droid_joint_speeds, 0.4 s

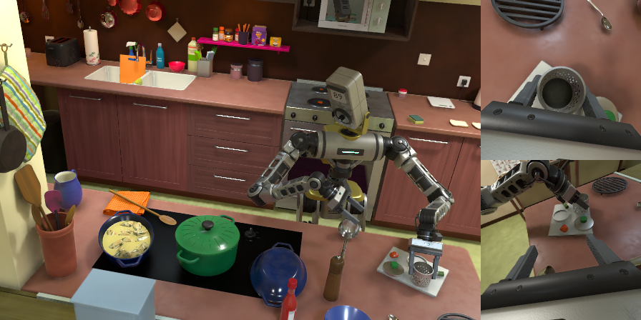R joints 41 38 -37 127 -112 62 -1, 424 -19 152, 38 80 -47, 91 -42 0, 90. L joints 57 34 -50 85 -136 69 24, 634 185 48, 62 -15 -77, -24 -97 0, 69. Torso joints 430. Base. Camera 1884 -537 1131, -89 3 -46, 0 100 6

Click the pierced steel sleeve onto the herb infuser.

[0.00, 0.00, 0.00, 0.00, 0.00, 0.00, 0.00, 0.18, 0.00, 0.23, 0.09, 0.47, 0.11, 0.27, 0.15, 0.55, 0.000, 0.000, 0.000, 0.000]
